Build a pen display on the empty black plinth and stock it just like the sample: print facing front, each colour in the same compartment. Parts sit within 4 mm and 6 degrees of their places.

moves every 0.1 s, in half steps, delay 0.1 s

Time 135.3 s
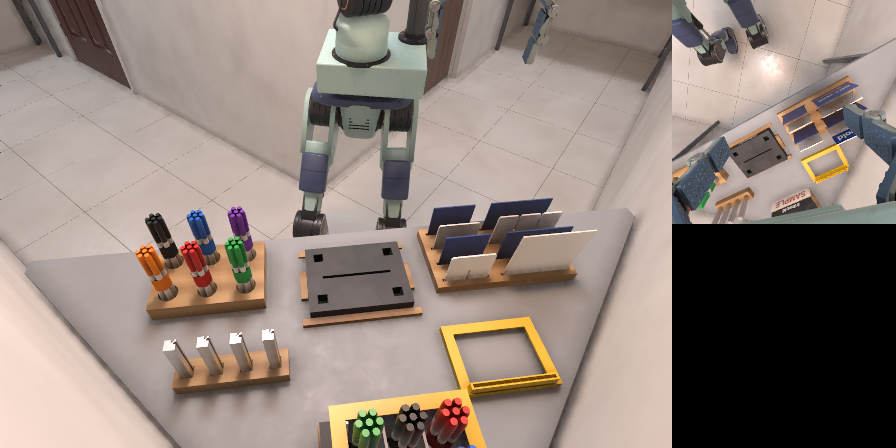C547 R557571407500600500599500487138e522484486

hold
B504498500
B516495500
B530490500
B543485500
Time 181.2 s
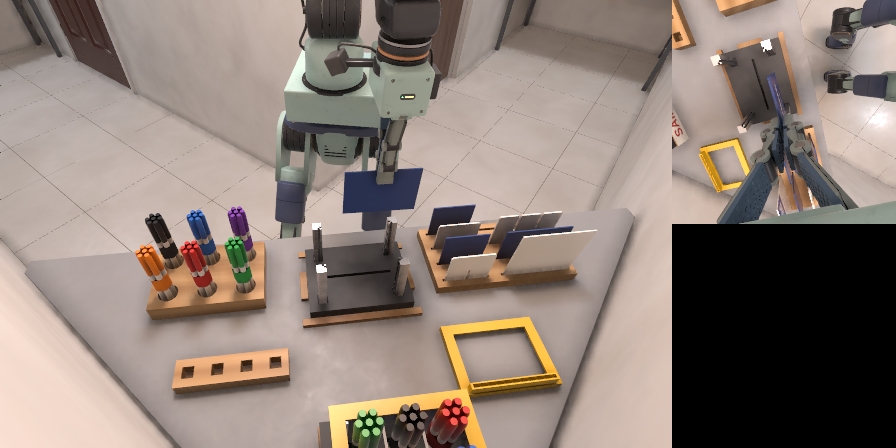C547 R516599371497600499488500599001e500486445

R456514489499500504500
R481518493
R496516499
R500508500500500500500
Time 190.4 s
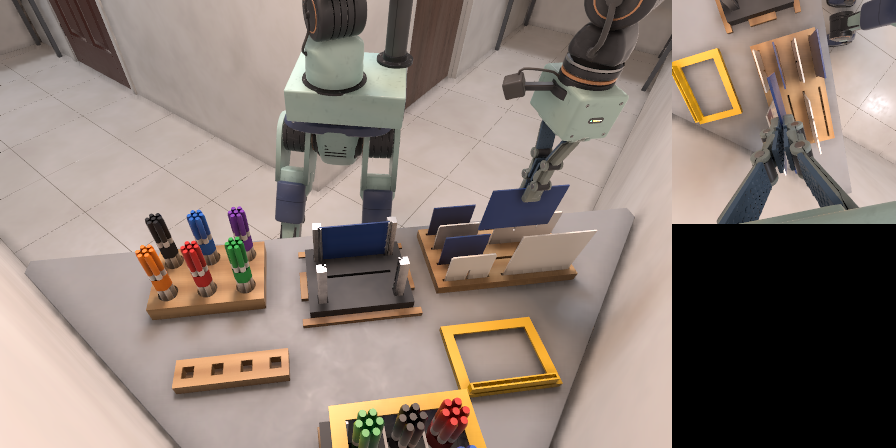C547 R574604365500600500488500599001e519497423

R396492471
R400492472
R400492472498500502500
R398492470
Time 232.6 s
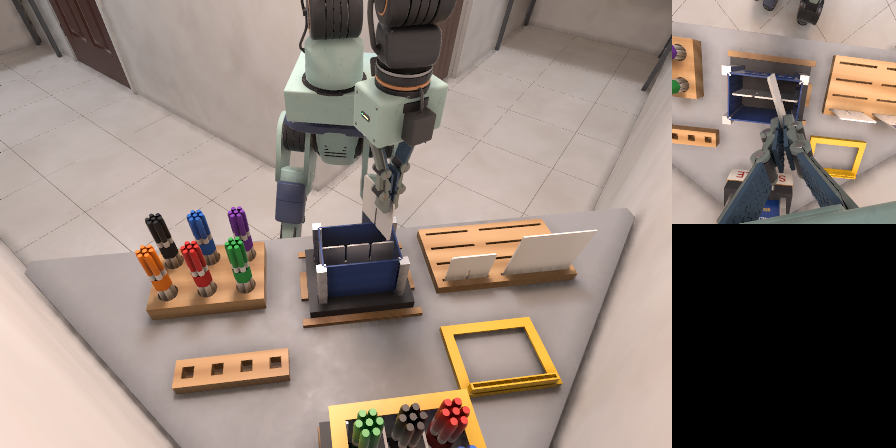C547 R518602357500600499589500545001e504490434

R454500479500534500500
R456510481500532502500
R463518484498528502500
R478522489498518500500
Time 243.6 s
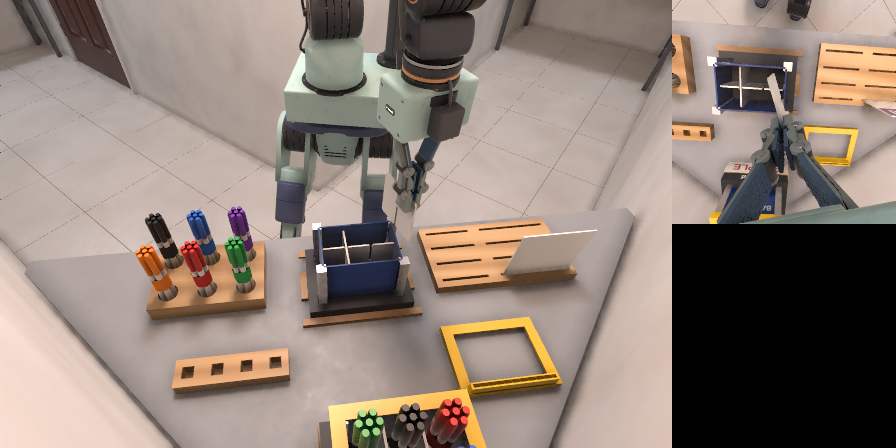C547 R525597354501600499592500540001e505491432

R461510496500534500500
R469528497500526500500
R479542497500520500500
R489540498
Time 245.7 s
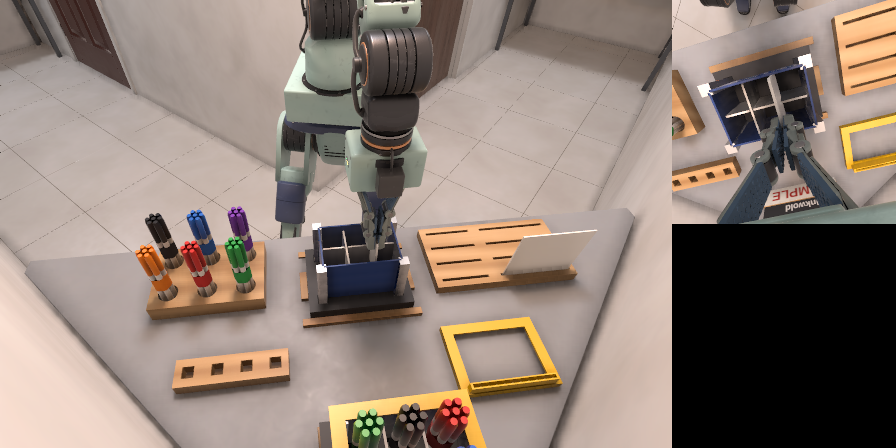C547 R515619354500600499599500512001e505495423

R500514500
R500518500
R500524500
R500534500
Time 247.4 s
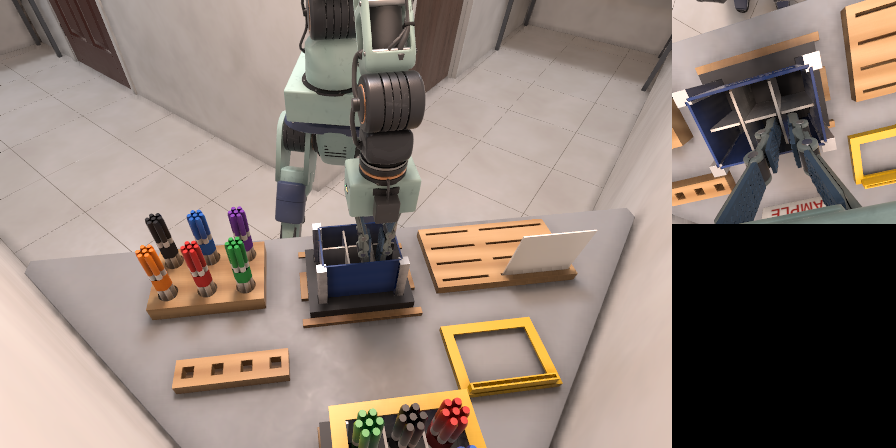C547 R515630354500600499599500512013e506499417

R506440497500496500540
R514444490500488500540
R526460484500476500540
R535480476500468500540
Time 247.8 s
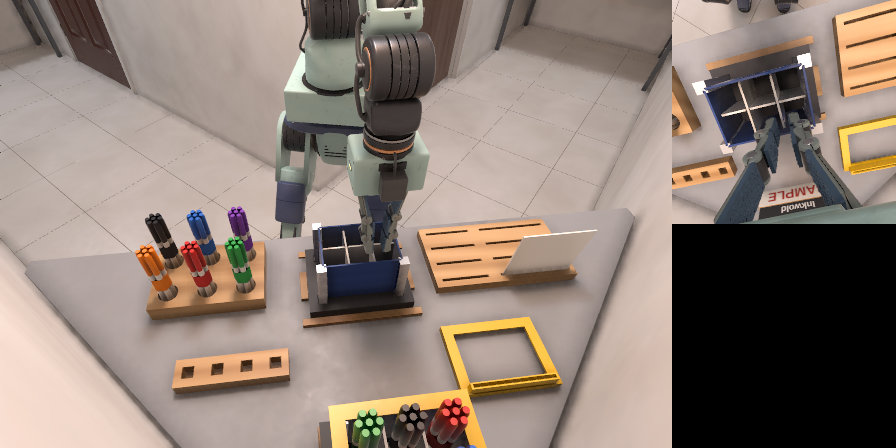C547 R517619353500600498599500516020e505495422

R540496475502466500540
R542508475502464500540
R542514473500462500540
R540516473500462500540
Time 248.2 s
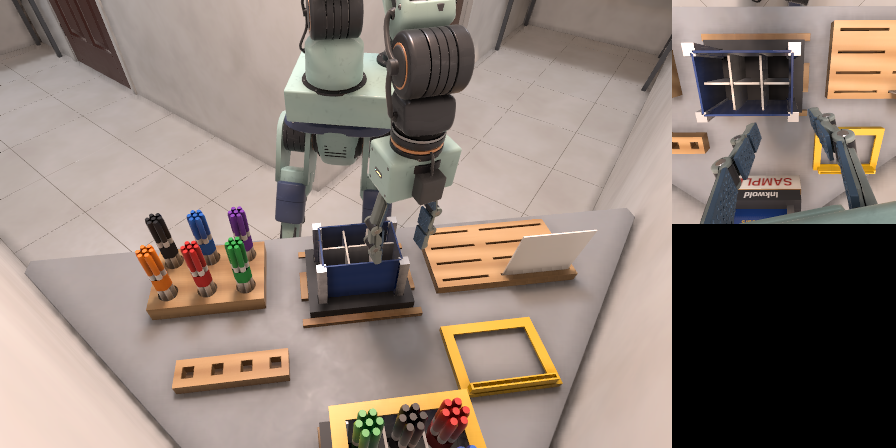C547 R525617347500600499592500540074e507498419

R542518475500464500540
R540520473498464500528
R540520473498464500500
R540518473500464500500
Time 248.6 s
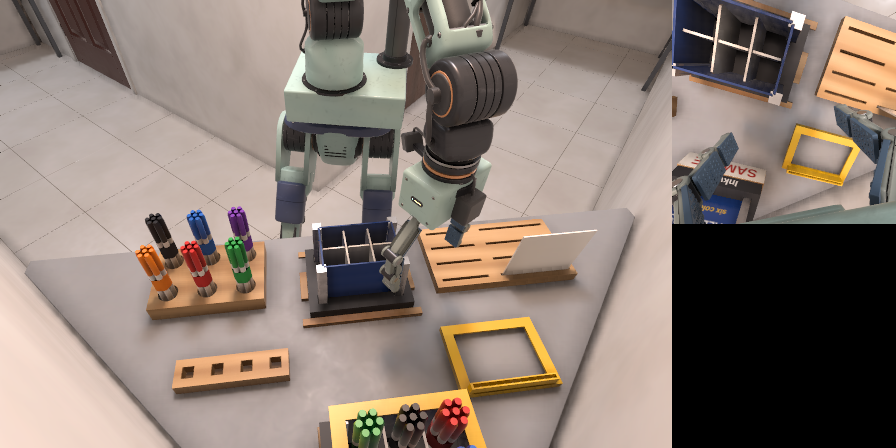C547 R533620342500600500579500562123e509503412

R542520475500464500500
R540520475498464498500
R542520475498464498500
R540518473500464500500
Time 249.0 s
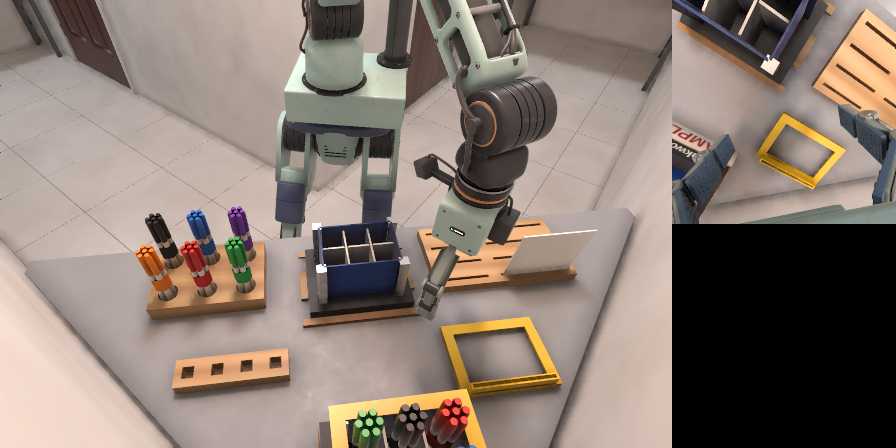C547 R543625336500600500556500583130e512509405

R542520473500464500500
R540520473498466500500
R540520475500464498500
R542524475500464498500
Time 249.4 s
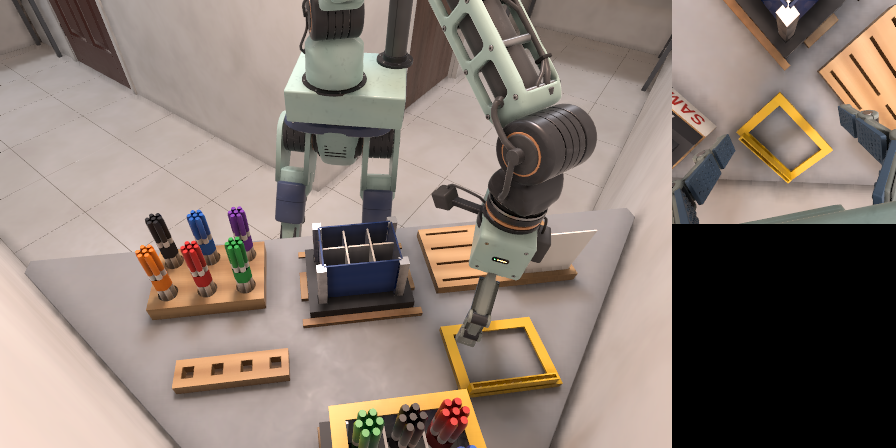C547 R552629330500600500532500595130e515517398

R540528473500464500500
R540536473498464500500
R539544475498466500500
R531556481498472498500
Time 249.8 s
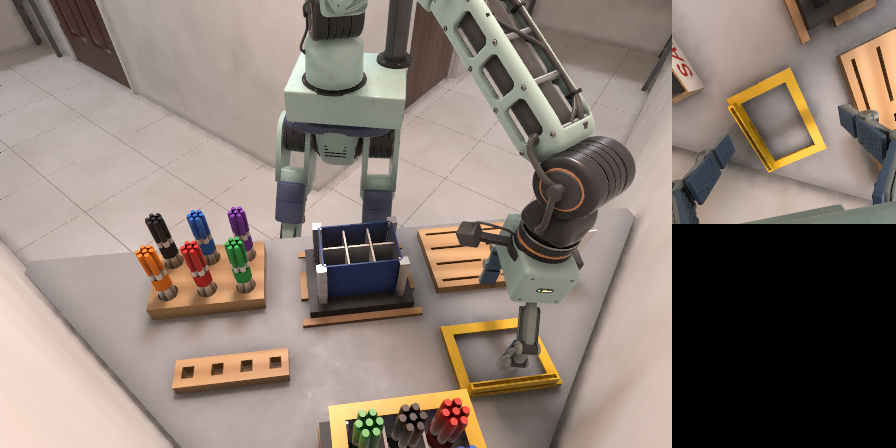C547 R561635324500600500504500600130e519528392

R524564486500480498500
R511550492
R504532497498498500500
R500514498
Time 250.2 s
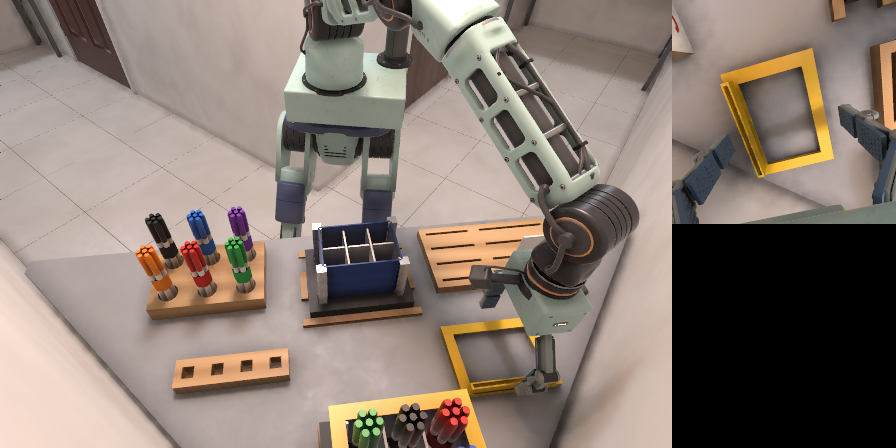C547 R566646321500600501489499599130e523539387

hold
hold
hold
R500506500
R500512500
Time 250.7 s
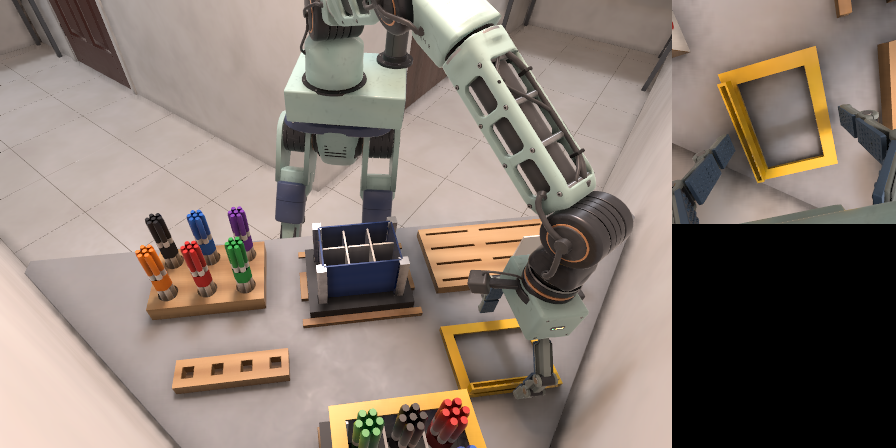C547 R566649321500600500488500599130e523539387

R500520500
R500522500
R498518500
R500510500
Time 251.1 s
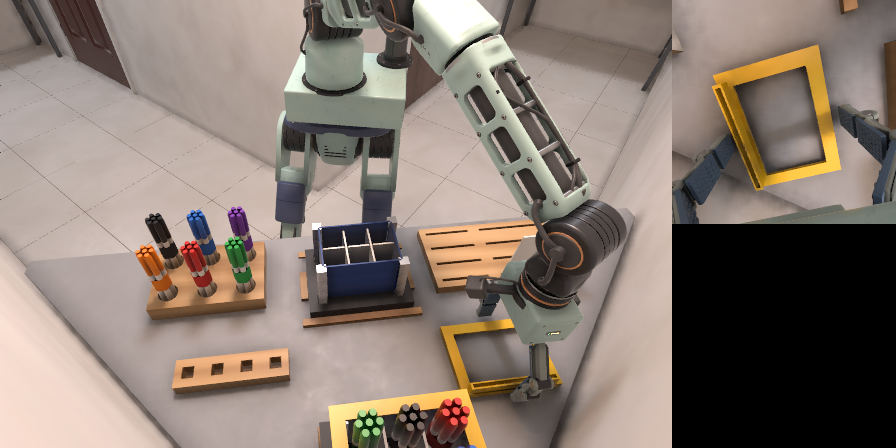C547 R566653321500600500489500599130e524542386

R500504500
hold
R500500500500500500460
R500498500500500500460
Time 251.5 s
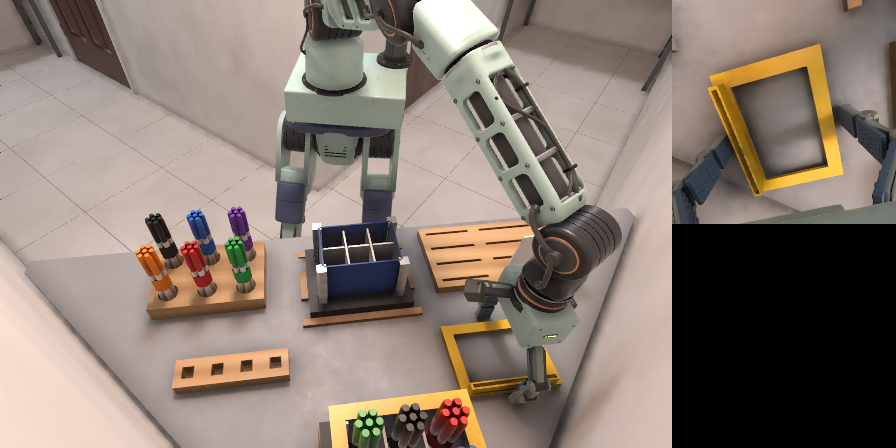C547 R566654321500600499489500599130e524542386

R500500500500500500460
R500500500500500500460
R500500500500500500460
R500500500500500500490
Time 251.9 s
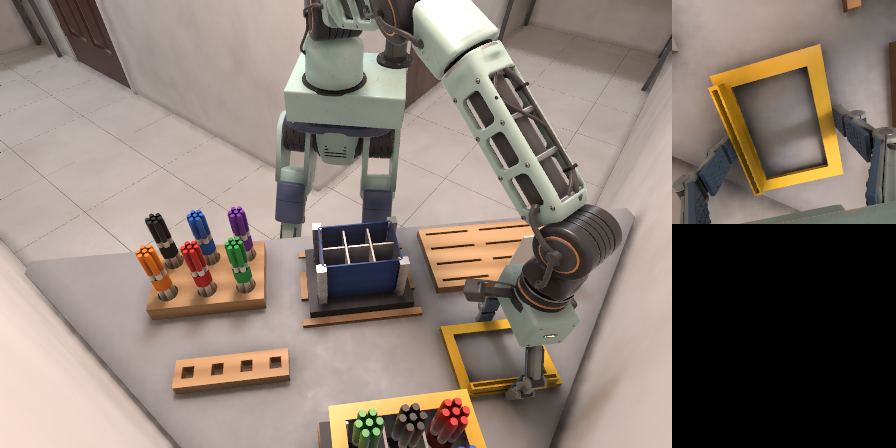C547 R566654321500600500489500599115e524542386

R500498500500500500490
R500490500500500500490
R500476500
R496450503
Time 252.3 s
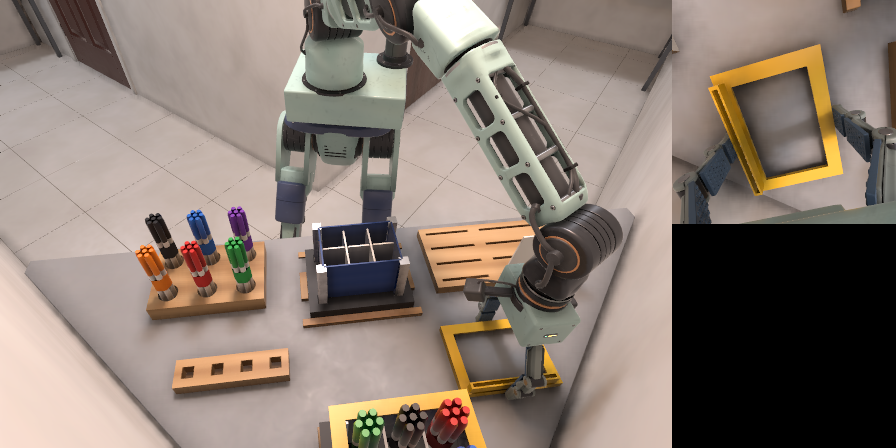C547 R566653321500600500489500599115e524542386

R491430508
R478412514
R463408522
R447414533
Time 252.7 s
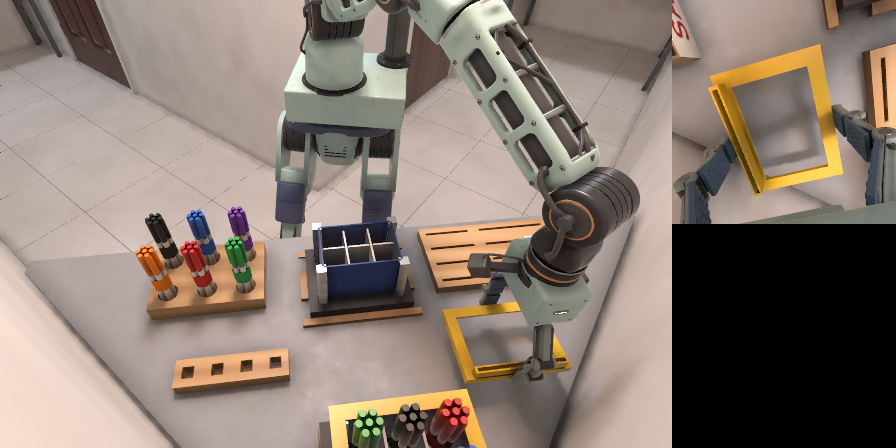C547 R564639323500600499488501599115e521532390

R434428543
R423446551
R418460554
R410472557
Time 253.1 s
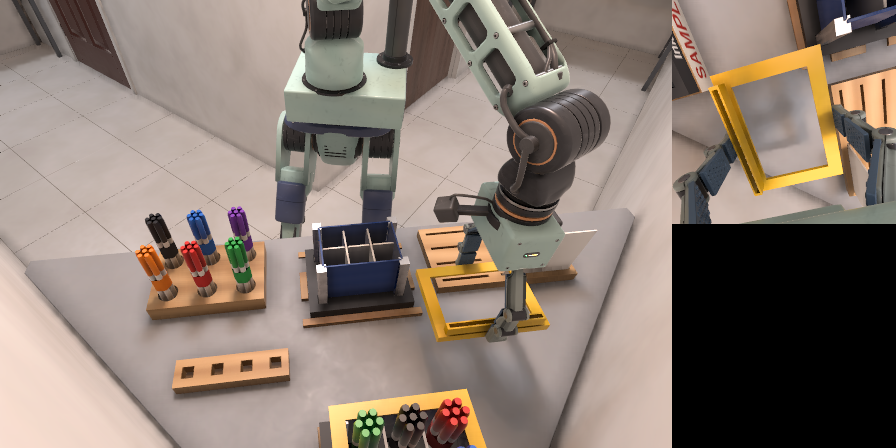C547 R550624331500600498488502599115e510514400

R410482559
R410488559
R412490557
R408490558
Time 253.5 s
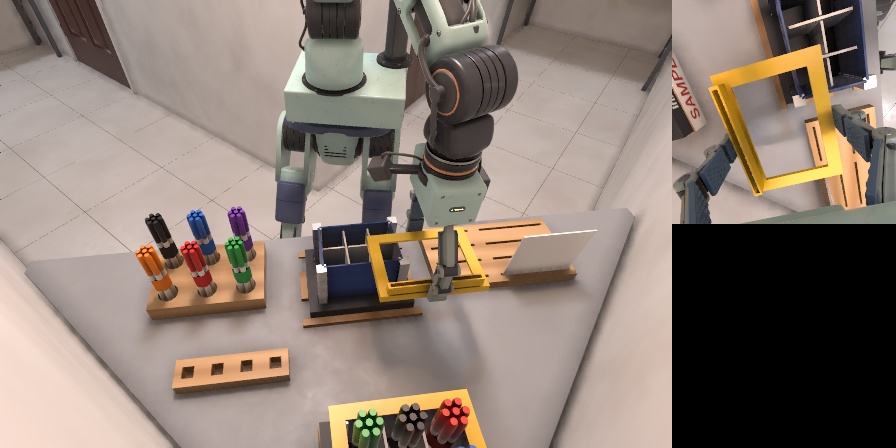C547 R531619344500600499488501599115e500502412

R414494555
R431506546
R449518533
R472524517
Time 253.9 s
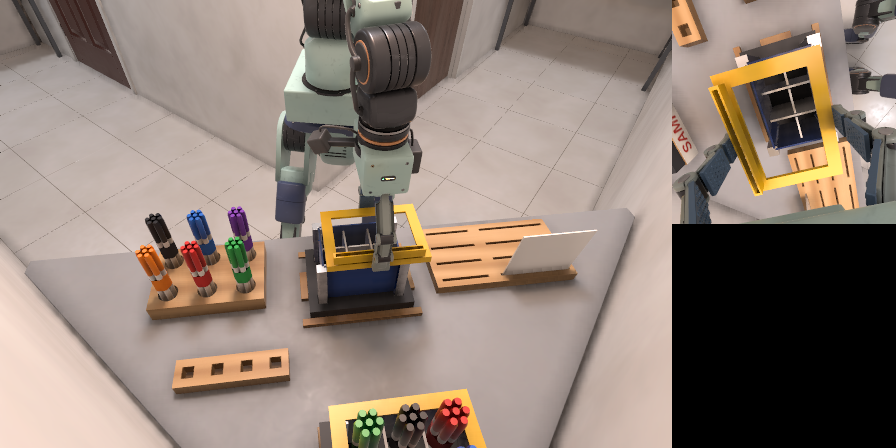C547 R513618356500600499489501599115e493495423

R491522506
R498514502
hold
hold
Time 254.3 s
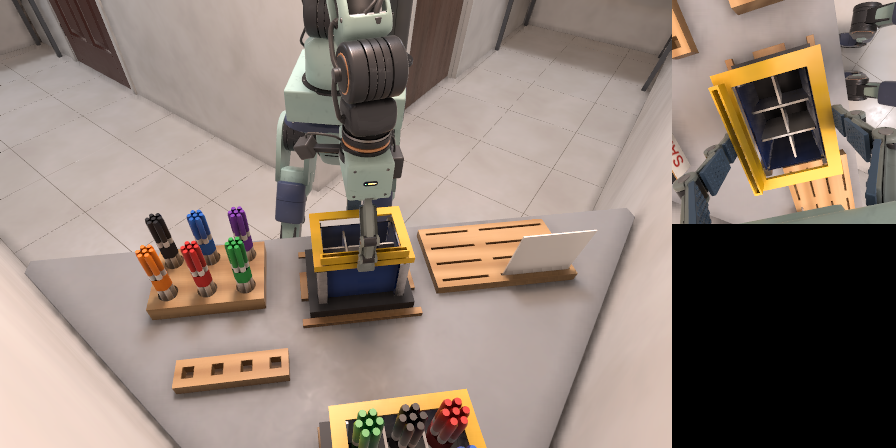C547 R509623358500600500489500599115e492496422

hold
R500504500
R500510500
R500514500
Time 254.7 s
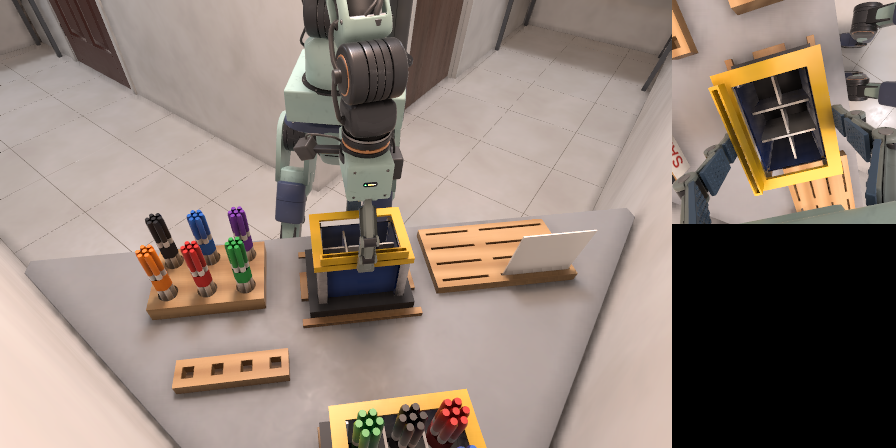C547 R509624358500600500489500599115e492496422

R500514500
R500514500
R500512500
hold
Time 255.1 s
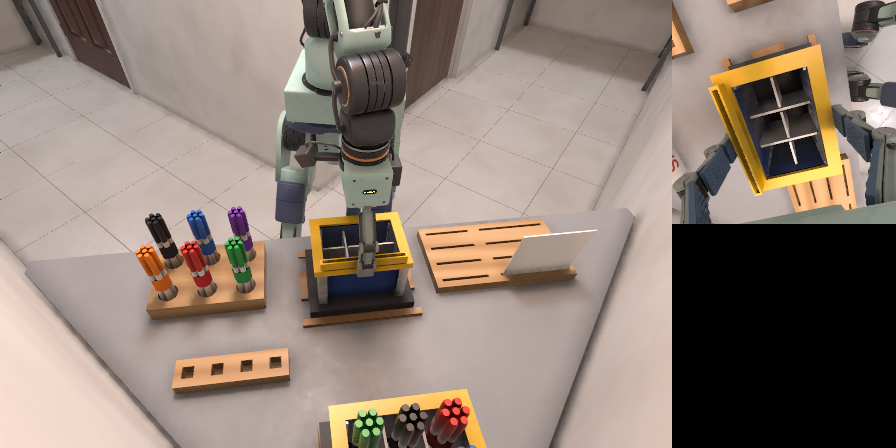C547 R509627358500600500489500599115e492497420

hold
R500502500
hold
R500502500500500500515
hold
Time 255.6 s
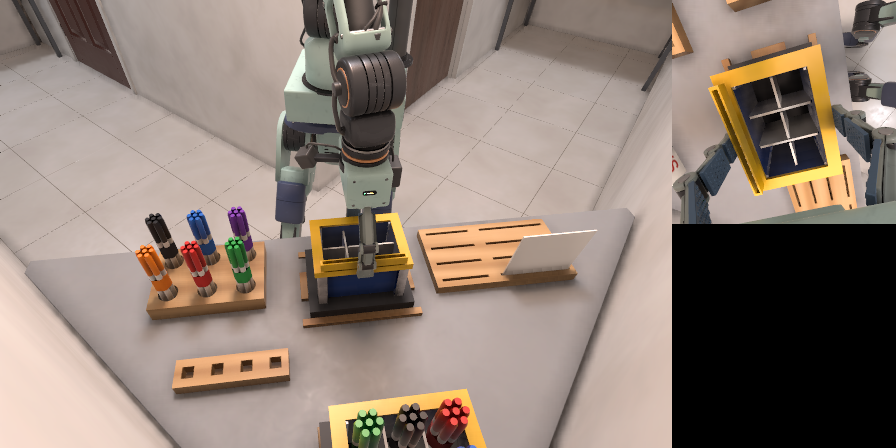C547 R509627358500600500489500599115e492497420

hold
hold
R500498500
R500488500
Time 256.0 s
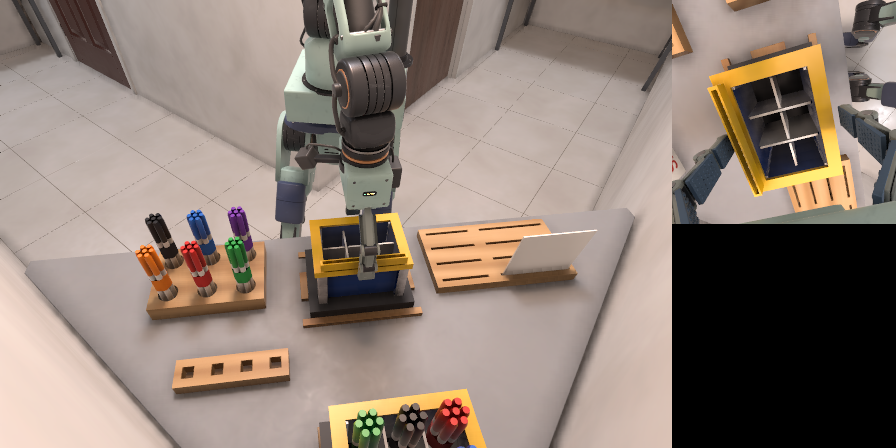C547 R509627358500600500489500599130e492497420

R500472500
R502450500
R508436501500500500460
R528436499500500500460
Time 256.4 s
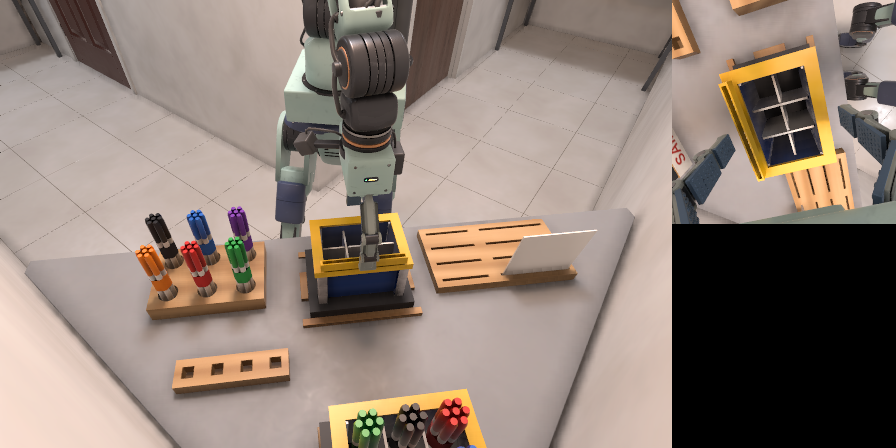C547 R510619358500600499489501599130e492495423

R551450502502500500460
R577470501502500500460
R600484502502500500460
R608498502502500500460
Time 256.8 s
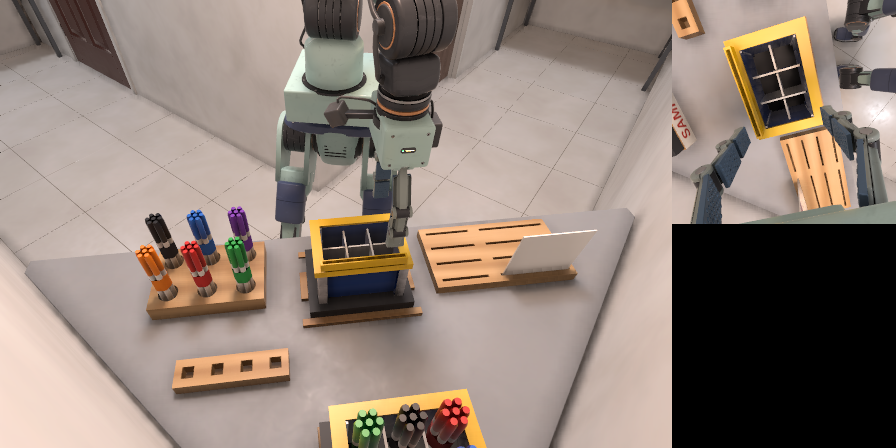C547 R523610358500600500489500599088e496492428

R610504504502498500460
R608506504502500500460
R610506502500500500461
R612508502500500500500
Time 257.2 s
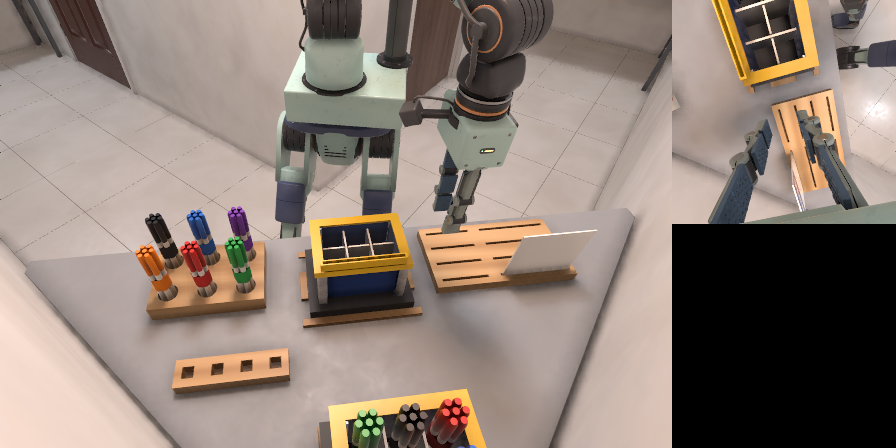C547 R546610359499600501489499599030e503495422

R610506504
R608506502
R608506502502500498500
R608506502
